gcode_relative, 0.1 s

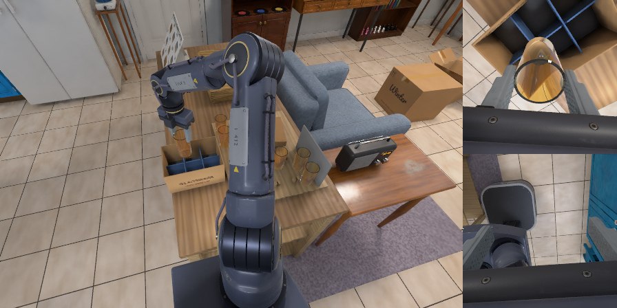R 370 -317 595, 0 0 -100, 0 -100 0, 110. L -51 651 242, 0 -1 -100, 75 -66 1, 54. Base. Head 76 52. Camera -10 75 829, 15 60 -78, 97 -25 0

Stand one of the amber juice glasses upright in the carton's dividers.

T1 G91 G1 X-0.4 Y0.6 Z0.2
T2 G91 G1 X-14.5 Y9.7 Z-0.8 A0.1 B0.0 C-0.9 S44.1
